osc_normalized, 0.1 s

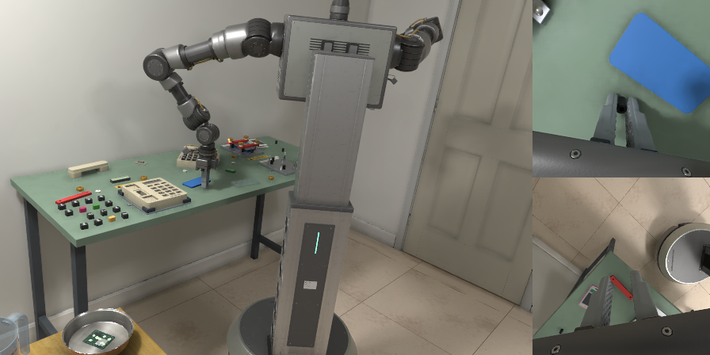R 579 -320 315, 0 0 -100, -99 -15 0, 23. L 147 418 18, 0 0 -100, 96 -27 0, 12. Base. Camera -1525 296 692, 94 -7 -35, -3 -99 10

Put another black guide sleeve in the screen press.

[0.000, 0.000, 0.000, 0.000, 0.000, 0.000, 0.58, 0.027, -0.036, 0.089, 0.000, 0.000, 0.000, 0.87, 0.000, 0.000, 0.000]
